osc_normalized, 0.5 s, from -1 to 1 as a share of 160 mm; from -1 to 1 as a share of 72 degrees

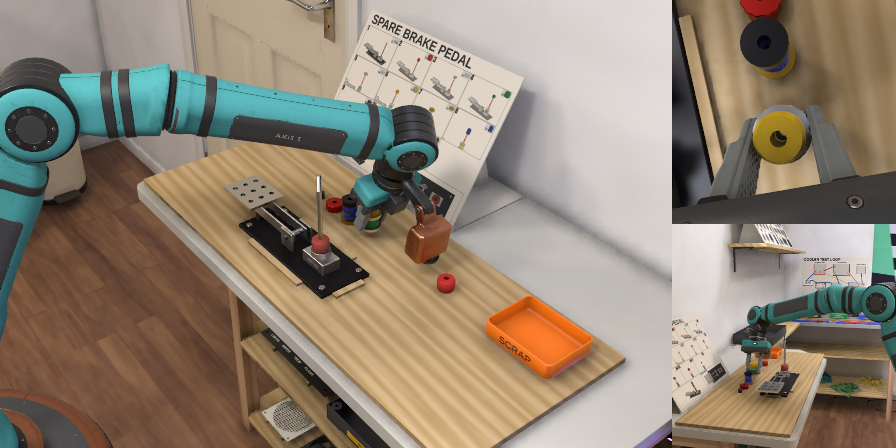R 640 -501 49, 16 39 -91, 93 -36 0, 35. Camera -416 -1116 887, 69 45 -57, 54 -84 -1

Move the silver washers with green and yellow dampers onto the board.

[0.003, 0.004, -0.077, 0.000, 0.000, 0.000, 0.55]
